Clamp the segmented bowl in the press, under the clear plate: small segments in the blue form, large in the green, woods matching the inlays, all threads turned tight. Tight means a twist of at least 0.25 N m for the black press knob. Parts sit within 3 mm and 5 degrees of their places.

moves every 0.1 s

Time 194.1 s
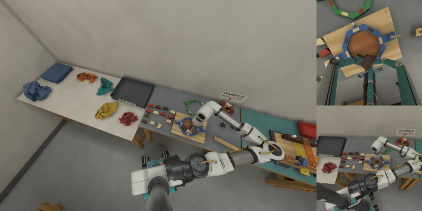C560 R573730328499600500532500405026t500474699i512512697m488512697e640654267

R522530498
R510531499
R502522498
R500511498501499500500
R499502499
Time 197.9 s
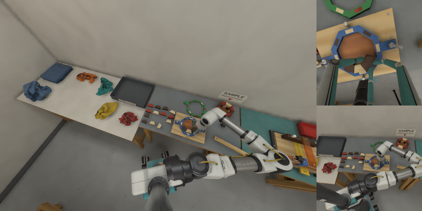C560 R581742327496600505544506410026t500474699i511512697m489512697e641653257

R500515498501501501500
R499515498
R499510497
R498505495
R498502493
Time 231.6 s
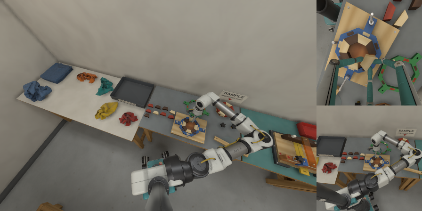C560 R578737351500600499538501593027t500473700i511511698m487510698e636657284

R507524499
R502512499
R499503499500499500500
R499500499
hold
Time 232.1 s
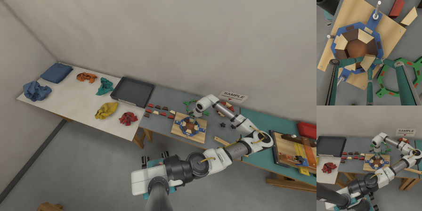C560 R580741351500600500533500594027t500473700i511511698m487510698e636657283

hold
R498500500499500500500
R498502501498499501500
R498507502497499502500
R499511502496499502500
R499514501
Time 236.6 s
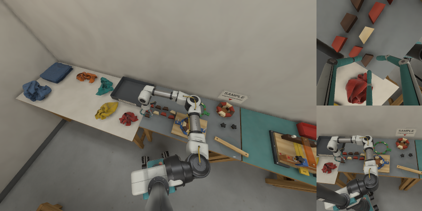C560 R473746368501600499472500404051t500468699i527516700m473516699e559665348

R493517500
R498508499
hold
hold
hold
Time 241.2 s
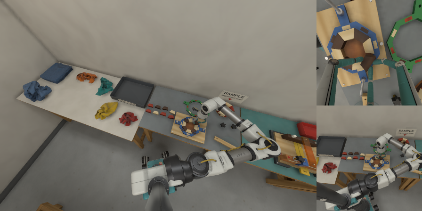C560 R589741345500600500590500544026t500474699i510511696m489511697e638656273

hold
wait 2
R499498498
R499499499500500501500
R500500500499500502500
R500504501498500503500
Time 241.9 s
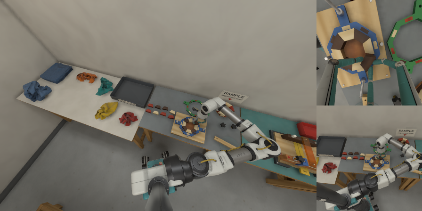C560 R588741346499600499590501544026t500474699i510511696m489511697e639656274

R501508501498500504500
R500509500498500503500
R500506499
R498503499
R496501498
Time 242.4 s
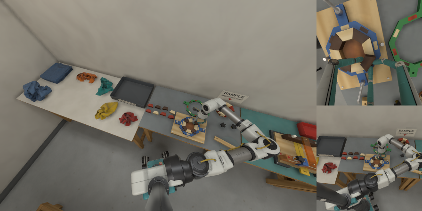C560 R589745346496600497590505543026t500474699i510511696m489511697e638656274

R496500497
R496499497
R498500498
R498503498
R499506499
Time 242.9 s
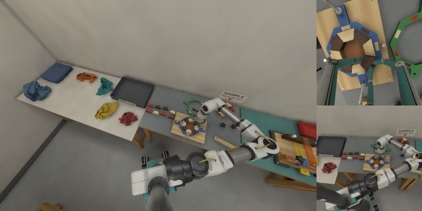C560 R588745346496600497590505543026t500474699i510511696m489511697e638656275

R499507499
R500505499
R500503499
R500502499
hold
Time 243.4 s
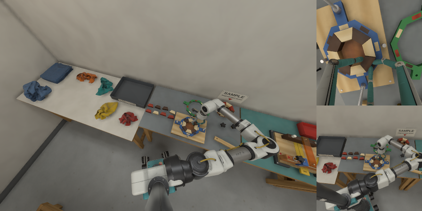C560 R588748346496600497590505543026t500474699i510511696m489511697e638656275

R499501499
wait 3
R499498499t500508499i497496499m503496499
R500498499t500499500i500500501m500500501
R500497499i501500500m499500500
R500495500t500498500i502500500m498500500
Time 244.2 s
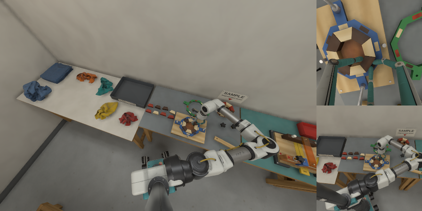C560 R588748346496600497590505543028t500472699i511512697m489512697e638656275

R500486501t500499500i502501500m498501500
R500475503500499500500t500498500i503501500m497501500
R502467510500497500500t500491500i513505501m487505501
R504466518501495500500t500486500i520507502m480507502
R505476526501493500500t500483500i523509502m477509502
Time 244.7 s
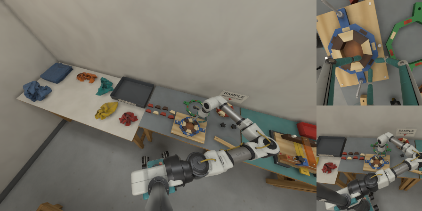C560 R589739349496600497589505546050t500462699i523517698m477517698e638656276

R507487531501492499500t500482500i521509501m479509501
R508495533501491499500t500482501i518509501m482509501
R508498534501491499500t500482500i517509500m483509500
R508498533501491499500t500483500i516509500m484509500e493501524
R508498534501491499500t500483500i516509500m484509500e492500524
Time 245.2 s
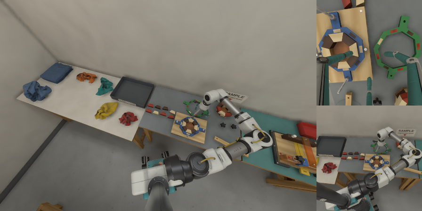C560 R593736363497600497582504557113t500434699i553531699m447531700e635657285

R508498534502491499500t500483500i516509500m484509500e491499524
R508499534502491499500t500483500i516509500m484509500
R508499534502491498500t500483500i515509500m485509500
R508498534502491498500t500483498i515509500m485509500
R508498534501491498500t500484495i515508497m485508497
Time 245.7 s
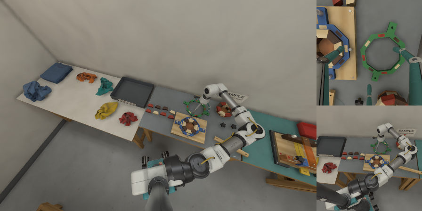C560 R597736378498600499574502568172t500405699i579546700m421546700e631657296

R508499533501491499500t500484491i514508493m486508493
R507506529501492499500t500483488i515508489m485508489
R505516524502494499500t500483489i515509488m485509488
R503529515501496499500t500490494
R501537507t500498498
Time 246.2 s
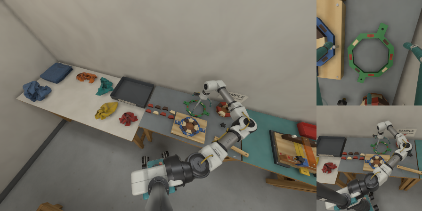C560 R600741391500600500566501575175t500380684i601558686m399558687e625659305

R501531502
R500518500m500500499
R499506499t500499500
R498501498501500500500
hold
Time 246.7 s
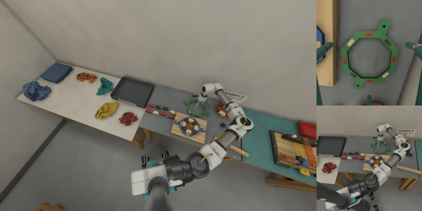C560 R601750391500600500565500576175t500382685i602559685m398559685e624661306

R499498499
hold
hold
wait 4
R498501499t500501500i496497502m503498501
R499505498t500506503i490494505m508495505
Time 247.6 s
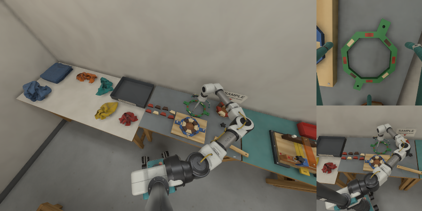C560 R600750392500600500565500576175t500382685i601558686m400558685e625661306

R499515498t500501501i497498502m502499502
R499523498i502502499m498501500
R499525499t500498499
R499521499i503502498
hold
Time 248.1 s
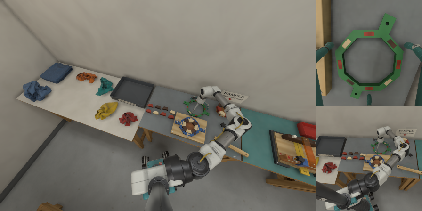C560 R600759391500600500565500576175t500383686i600558686m399558686e624664307

R499505498
hold
hold
hold
R499498499500499500500t500504503i498498503m503498503
Rt500510507i493495507m508495507
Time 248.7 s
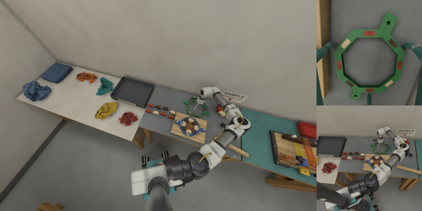C560 R600760391500600500565500576175t500385688i600558687m400557687e623664307

Rt500513509i489493509m511493509
Rt500513509i488493509m511494509
Rt500501500i489494508m501500500
Rt500509502i490495503m512493504
Rt500518504i479488506m524486507
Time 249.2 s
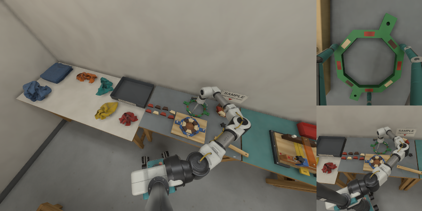C560 R600760392499600500565500576175t500392693i592553695m405554692e623664308

R500499498t500526508i471484508m534480511
R500495498i471484509
R499490499m533479511
R499475499i470484509m532480511e502490499
R499458499i470485509
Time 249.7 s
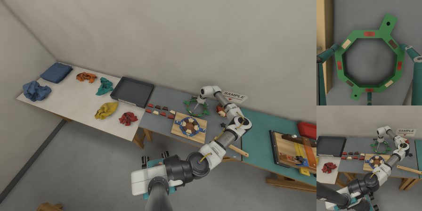C560 R600755391500600500565500576175t500395694i592552694m407555692e624663307

R499441498
R498433496
R493431487500499500500
R487435476500497500500
R479449458500495500500t499522507m533478511
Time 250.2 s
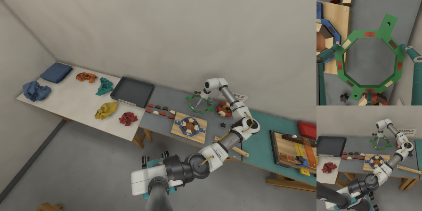C560 R598729387500600501563500577175t500396694i591553694m406555692e627656302

R472465443500493500500
R467481433499492500500
R464492428499491500500
R463497426499491500500t499523507i471485509
R463499426499491500500
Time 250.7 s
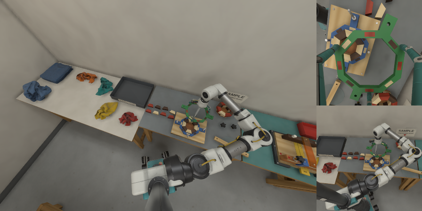C560 R584722359500600501553499585175t500395694i591553694m406554692e634655287

R465499431499492500500
R469501440499492500500
R477507456t499522507i472486508m534478511
R485514472498496501500t499522507
R492516486t499522507
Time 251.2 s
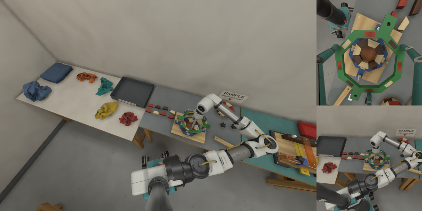C560 R574725340501600501546499589175t500395694i591553694m406554692e638655278

R497513494t498522507m535479511
R499508498t498522507
R499503498t498522507
Rt498522507m535478511
Rt498522507
Rt498522507
Rt498522507
Rt498522507i472487509
R498499499t498522507
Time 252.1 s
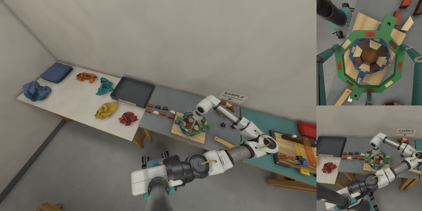C560 R573729338500600500545500589175t500395694i591553694m406554692e638655277

R498501499t498522507
R498502499t498522507
R498504499t497522507m536478512
R498506499t497522507
R499508499t497522507
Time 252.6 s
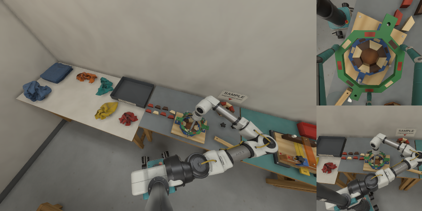C560 R573730338500600500545500589175t500395694i591554694m406554692e638655278

R499509499t497522506i473487508
R499507499t497522507
Rt497522507
Rt497522507m536477511
R499499499500500500500t497522507
Rt497522507
Rt497522507m537477511
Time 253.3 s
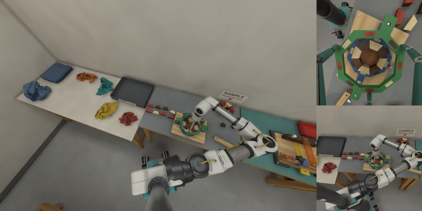C560 R573734338500600500545501589175t500396694i591554693m406555692e638656278

R499499499t497522507
R499502499t497522507
R499508499t497522507i473488508
R499519499t497522507
R499528499t497521507i474488508
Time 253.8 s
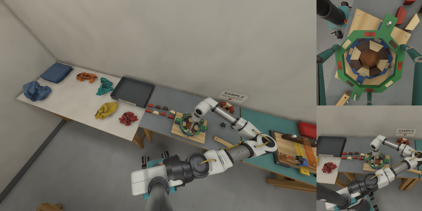C560 R573738338500600499545501589175t500396694i591554693m406555692e638656278

R499528499t497521507
R499521499t497521507
R499513499t497522506
R499507499t497522507
R499503499t497522507
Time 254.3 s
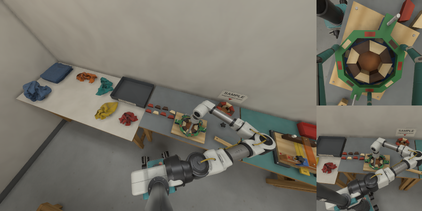C560 R573746338500600499545501589175t500396693i591553693m406555692e637657280

Rt497521507
Rt497521507i474489508
Rt496521507
Rt496522507
Rt496522507m537476511
Rt498511504i487495505m518488508
R499498499t500499500i500500501m500500501
Rt500499499i501500499m499501499
Rt500498499i501501499m499501499
Rt500498498i501501498m499501498
Rt500498498i502502498m498501498
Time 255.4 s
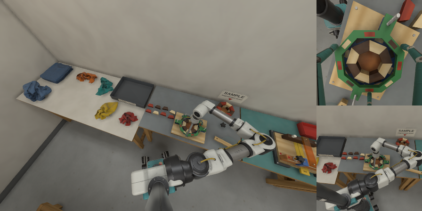C560 R573746338500600500545501589175t500392692i593555692m404556691e637657280

R499495499t500492495i507504494m494503494
R499490498t500492495m495502495
R499484498
R499482498t500497498i503501498
R499484499
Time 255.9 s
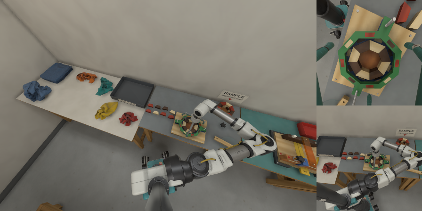C560 R573741338500600500545501589175t500383686i601559686m399559685e637657279

hold
hold
hold
hold
R498491499t500505504i495497505m505497505
R496481500t500511508i490494509m509494509
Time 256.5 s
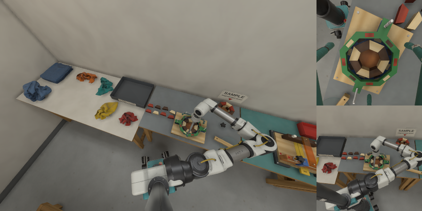C560 R573738338500600500545501589175t500386688i599558688m401557688e637656279

R488463505500503500500t500512509i489493509m510494509
R477451512500506500500t500512508i488493508m512493508
R461455523500510500500t500512506i489493506m512493506
R447467532500514500500t500513504i490494504m511494504
R437483538500517499500t500512502i492495502m508496502
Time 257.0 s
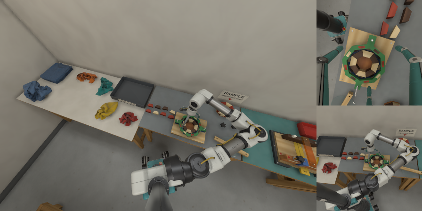C560 R562723346499600500554501584175t500404699i583548699m417548698e632656293

R432492541500518499500t500510501i492496501m508496501e458488573
R430497541500519500500t500511500i490494500m510494500
R430497541501519500500t500512500i489494500m511493500
R430498540501519500500t500511500i490494500m511494500
R430499541501519500500t500512500i489494500m511494500
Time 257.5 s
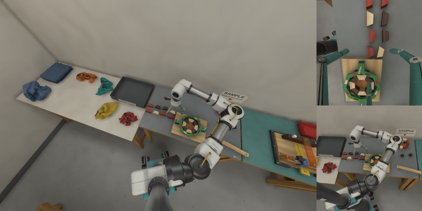C560 R530721365500600499577500564139t500425700i566538699m434538699e611652323

R430499541501519500500t500512500i489494500m512493500
R430500541501519500500t500512500i489494500m511493500
R430502541501519500500t500512500i489494500m511493500
R431507541502519501500t500512500i489494500m511494500
R431518541502518501500t500512500i489494500m511494500
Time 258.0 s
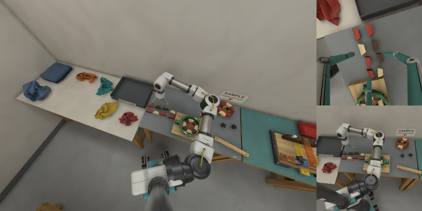C560 R501723384500600499592500540098t500445700i549528699m452528699e582653342

R433532540502518501500t500504500i495497500m506497500
R441545535501516500500t500514499i482489499m519489499
R452553528501513500500t500503500i497498500m502499500
R470553518502508500500t500512499i487492499m512493499
R484548509502504500500t500496501i506504501m492504501
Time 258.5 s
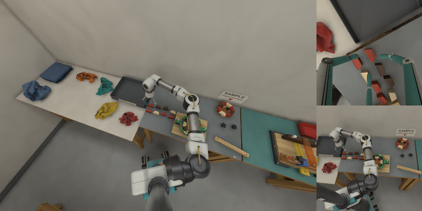C560 R481743397501600499598500521069t500458699i535520699m465520699e556662348

R495534503t500496500
R499521500
R500509499501500501500
hold
hold
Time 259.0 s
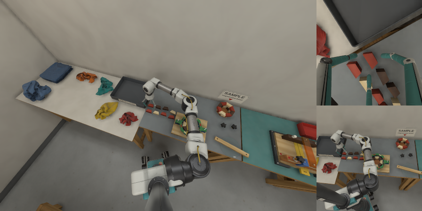C560 R480751398500600500598500520084t500451699i541524700m458524700e554666348

hold
R499507500t500503500i498498500m503499500
R499515500t500508500i493496500m508496500
R499515499t500512500i490494500m511494500
Rt500512500i489494500m511494500
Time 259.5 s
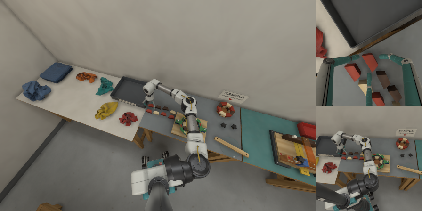C560 R480755398500600500598500520065t500461699i534519700m467519700e553668348

Rt500512500i489494500m511494500
Rt500512500i489494500m511494500
R500499499t500512500i489493500m511494500
Rt500501500i497498499m502499499
Rt500503499i492495497m506497498
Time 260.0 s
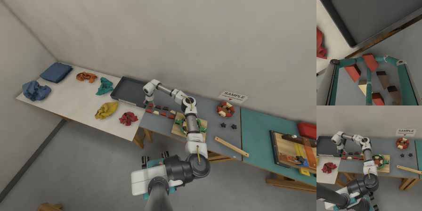C560 R480755398500600500598500520040t500474700i524514700m478512700e553669348

R499498499t500508497i485492494m512494495
R499494499t500513496i482490494m516492495
R499486499m515495496e499491501
R500470498500501500500t500510497i479486493m514500497
R502454497500503500500t500508498i482487494m512504498
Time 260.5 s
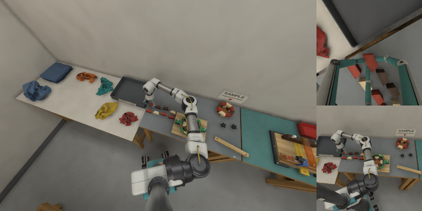C560 R480750398500600500598500520030t500480697i523514699m483505697e554667348

R510444493500510500500i482486494
R522445489500519500500t500507499m512505498
R541459481500533500500t500506499m512504498
R556475474500545500500
R567489469499554500500t500507498i478488493m511495496
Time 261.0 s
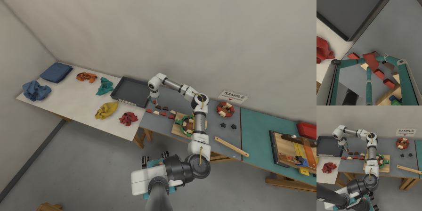C560 R492733393500600501599501486030t500481697i525513700m485507697e570657347

R572495467499559500500
R573498466499561500500
R573499466499561499500i480487493m510500498
R573499465499561499500m510503498
R573499466499561500500e564498454
